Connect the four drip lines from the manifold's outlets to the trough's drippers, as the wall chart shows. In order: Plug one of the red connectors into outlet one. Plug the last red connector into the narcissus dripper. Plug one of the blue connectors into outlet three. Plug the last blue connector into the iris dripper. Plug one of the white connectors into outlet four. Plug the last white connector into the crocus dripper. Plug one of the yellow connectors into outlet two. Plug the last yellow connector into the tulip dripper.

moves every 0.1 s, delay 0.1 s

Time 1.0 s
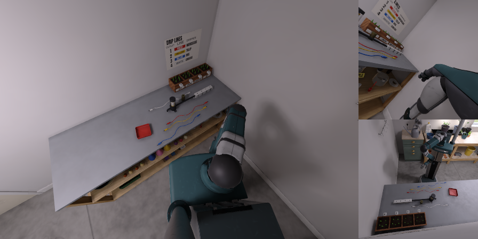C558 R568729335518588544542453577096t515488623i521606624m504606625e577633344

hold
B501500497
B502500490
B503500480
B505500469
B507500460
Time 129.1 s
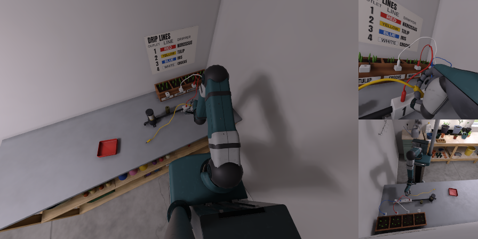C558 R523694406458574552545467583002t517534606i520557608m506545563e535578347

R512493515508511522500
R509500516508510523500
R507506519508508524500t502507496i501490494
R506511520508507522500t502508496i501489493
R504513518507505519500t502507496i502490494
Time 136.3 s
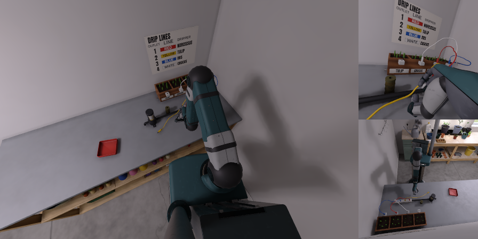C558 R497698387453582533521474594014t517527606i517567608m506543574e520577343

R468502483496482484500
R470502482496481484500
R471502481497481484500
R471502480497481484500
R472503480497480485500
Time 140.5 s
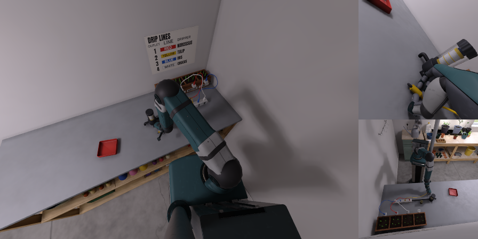C558 R462721360507600506428501569007t517527607i519555608m506543574e490581330

Rt500504499i500498498m500500498
Rt501505498i501498497m500500497
Ri501497498m500500497
Rt500504499i501495498m500500497
Rt500503499m500500497
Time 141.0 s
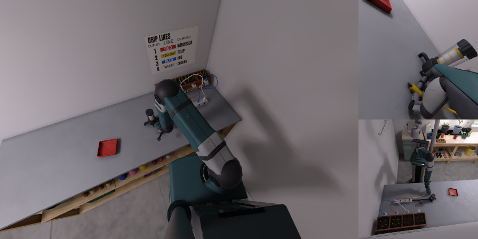C558 R462721360507600506428501569004t518531606i519555607m507543571e490581330

Rm500500497
hold
Rm500500497
R500500500499502501500
R500500500497507504500
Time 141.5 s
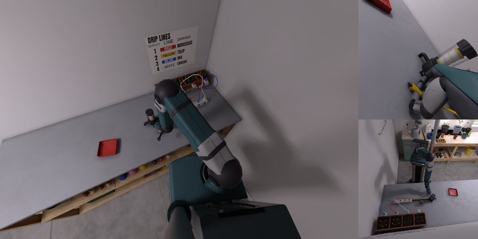C558 R462721360507600505428501569003t518532606i519555608m507544567e490581330

R501500500495512507500m500500497
R501500500494516509500
R501500500493517511500
R501501500494518512500m500501499
R501501500494519513500
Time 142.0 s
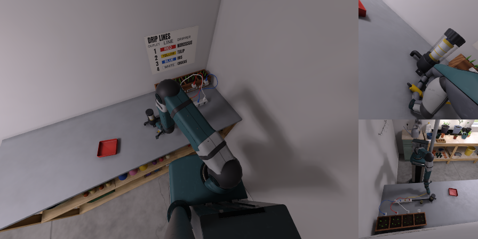C558 R461721360491599495449499586003t518532606i519555608m507544563e491581331

R502501500494518513500
R502501500495518514500
R501502500496518515500
R501502500497517516500
R501502499498516517500
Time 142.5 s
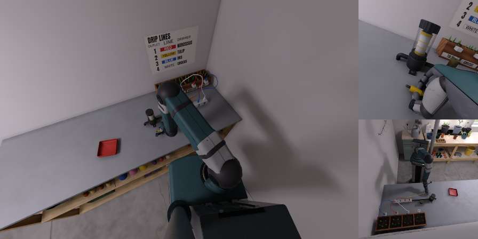C558 R460721360462592494481499598003t518532606i519555608m507545563e491585333

R501502499498514517500
R501503500499512515500
R501503500500509512500
R501503499500506509500
R500502499500503505500
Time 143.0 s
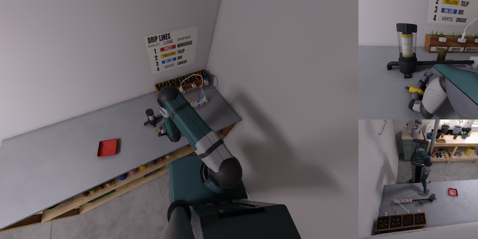C558 R460721360438578502504500600003t518532606i519555608m507545563e490593335

R500502500
hold
R501502500500500500500
Rt498501499
R500502499t499504498i502491495m500500501
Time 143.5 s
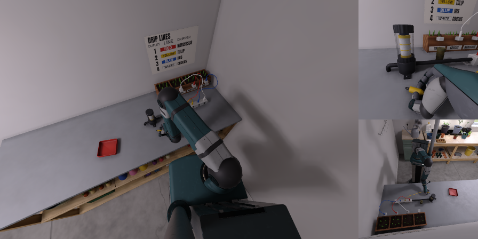C558 R460721360436576504506500600003t519532606i519555608m507545563e490595336

Rt499509495i502487492
R500496500t499510495i502487492
R500487501
R499476503501499499500t500509494m500500499
R499467504502498498500
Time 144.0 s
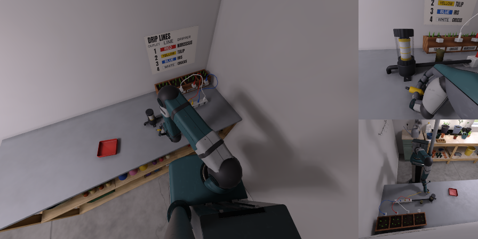C558 R460717360436577504506500600002t517533607i519555609m507545564e491592335

R499459507504497496500
R499453512506495494500
R498449515507494493500
R498446517508494492500
R498445518508493492500
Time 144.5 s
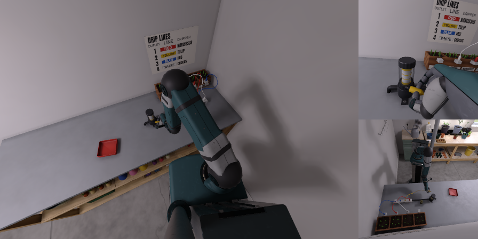C558 R460693366443582507497490599002t518533607i519555609m507545563e497569328

R498445518508493491500
R499450519509493490500
R499457521510492489500
R499468524511491488500
R500480528512490486500
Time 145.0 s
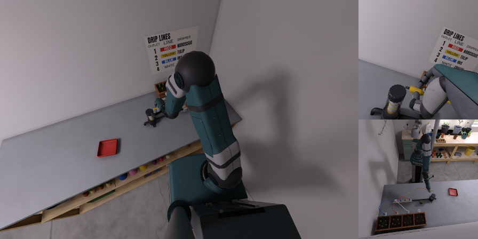C558 R459666378458589515479474594002t518533607i519555609m507545563e510548315

R501489531513490485500
R502496532514490484500
R503499532514489483500
R504500532514490483500
R505500532514490483500
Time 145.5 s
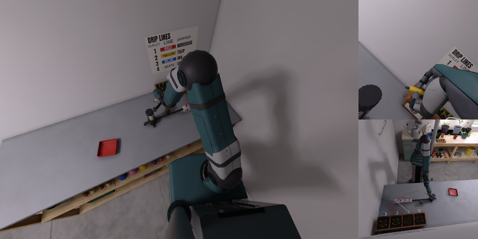C558 R461662395482593532452463579002t518533607i519555609m507545563e512549317

R507501533514490482500
R508501533514490482500
R509501532514491482500
R510501532514491482500
R511502533513491481500
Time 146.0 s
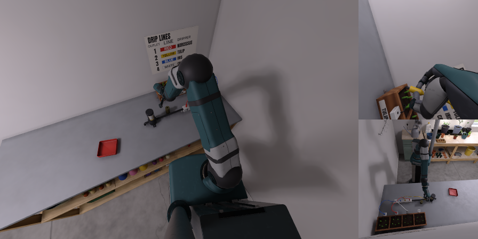C558 R466662414504584555426466558002t518533607i519555609m507545563e511555324

R512503533513492481500
R514504533513492481500
R513508531512493481500
R511515529511494484500
R508521524509496487500
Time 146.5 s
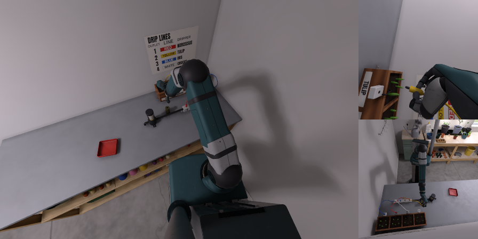C558 R472665433522564574410484540002t518533607i519555609m507545563e512564332

R504524519506497491500
R502523513503498495500
R500519507
R499513502
hold
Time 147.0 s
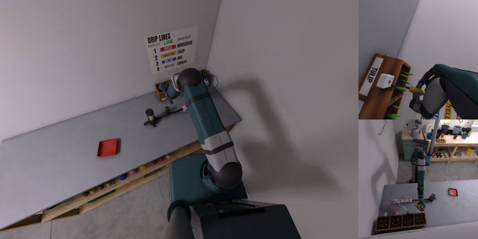C558 R474676441525555580407492535002t518533607i519555609m507545563e510577340

R500501500
hold
hold
R500507499501500500500
R500514499502499499500
R500518499503499498500
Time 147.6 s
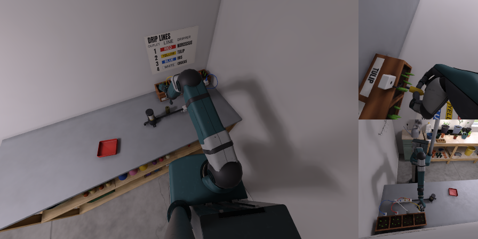C558 R474678441525554580407492535002t518533607i519555609m507545563e510579341

R501518499
R501514499502499499500
R500510500
R500508500500500500500
R500506500
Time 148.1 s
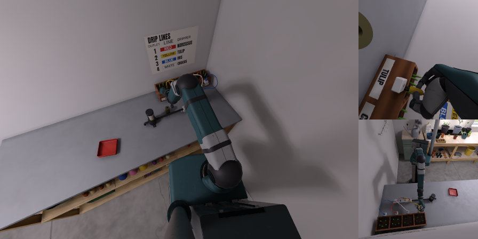C558 R474686441525551582406493533002t518533607i519555609m507545563e509586343

R500504500
R500503500
hold
hold
R500504500499500499500t500510493i504484488
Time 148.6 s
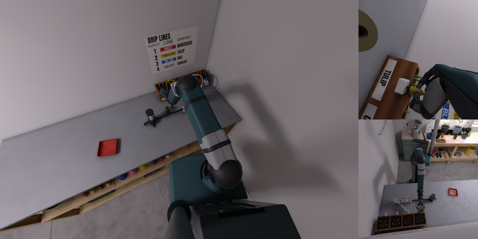C558 R474688441525551582406493533002t518533607i519555609m507545563e509587344

R500506499499499498500t501516490i505480484
R500508499i505479483
R501510499t501517489
R502511499i505479484
R502513499
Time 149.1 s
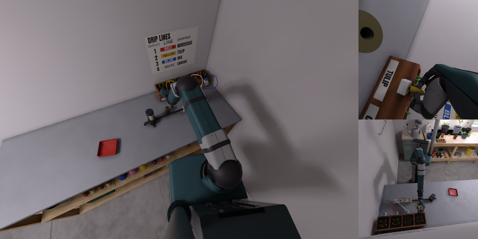C558 R474690441526551582406494533002t516533607i519555609m507545563e508588345

R502514498499500499500
R502514499
Rt504517489i505480485
hold
R501507499
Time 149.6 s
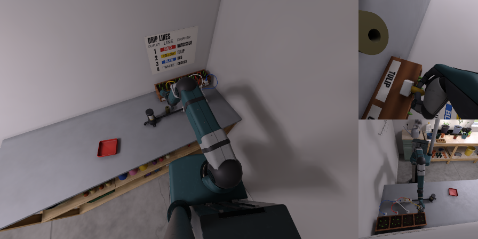C558 R474691441525551582406494533001t515534606i518556609m507545563e508590345

R500502500
R500501500
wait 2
R500501500t502509495i502489494
R500500500500500500500t499500500i500499500
Rt500498500i500502500
R500500499t500495501i500504500
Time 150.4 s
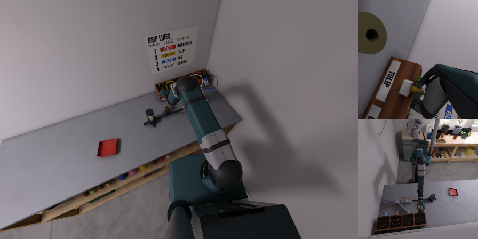C558 R474691441526551582406495533002t516534607i518556609m507545563e508589344

R499499495t500491500i499512499m500499503
R499497489500499500500t501490500i499512498m500499506
R500492482t501497499i499507499m500500507
R501489475500499500500t501502499m500500506
R505486470500499500500i500499500m500500506
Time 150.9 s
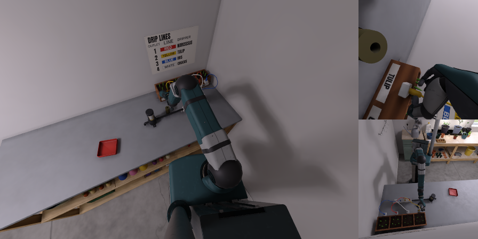C558 R474689435525551582405495532018t516523607i517569608m507544568e508585343

R510483466500499500500i500499500
R515480463i500499500
R518478460
R520477458
R521477457500500499500
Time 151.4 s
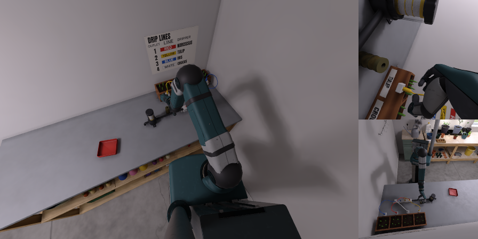C558 R479679416523551583405495530014t517527606i517567608m507543574e510569335

R520479458501499499500
R520482461503499498500
R520486467506499497500
R519491472508498496500
R517497477510498495500
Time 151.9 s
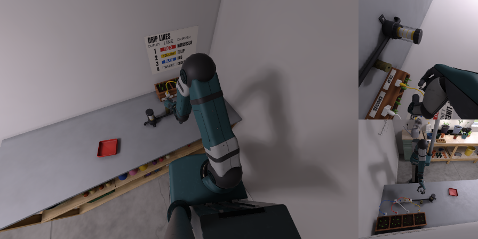C558 R489668394523547586404496528014t517527606i517567608m507543574e514555326

R516500481512498495500
R515501484511499495500
R513501486509499495500
R509500490507499496500
R506500494505500498500
